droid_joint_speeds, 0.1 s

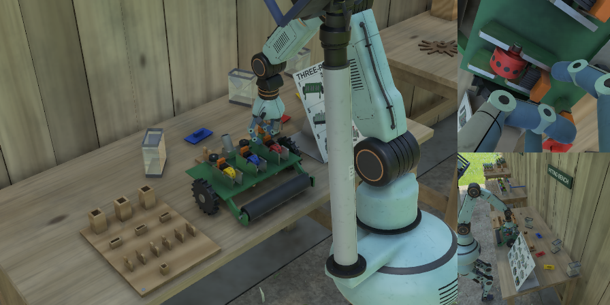R joints 2 12 120 -2 39 -1, 395 -17 125, 3 -2 -100, 100 1 3, 41, tips 0 28 102, 25 14 147, -25 14 146. Torso joints 264. Base. Camera -697 1004 1054, 66 -52 -55, -64 -77 -4

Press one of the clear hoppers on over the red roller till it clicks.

[0.00, 0.00, 0.00, 0.00, 0.00, 0.00, 0.70, 0.000, 0.000, 0.000, 0.000, 0.000, 0.000, 0.000, 0.000, 0.000, 0.000, 0.000, 0.000, 0.00]
